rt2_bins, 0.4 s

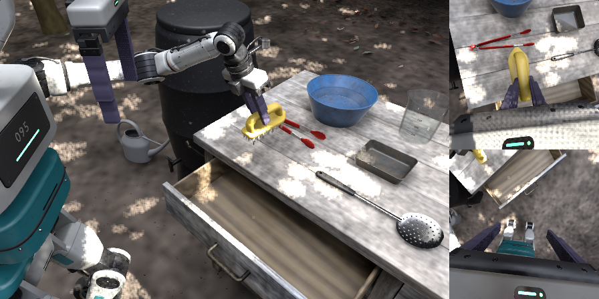R 372 -16 1252, 0 0 -100, 0 -100 0, 128. L 655 259 1004, 35 8 -93, 62 -77 17, 26. Camera 558 -523 1552, -1 76 -65, 100 0 -1

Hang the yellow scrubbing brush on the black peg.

0 128 128 128 128 128 128 0 74 177 117 146 132 122 254
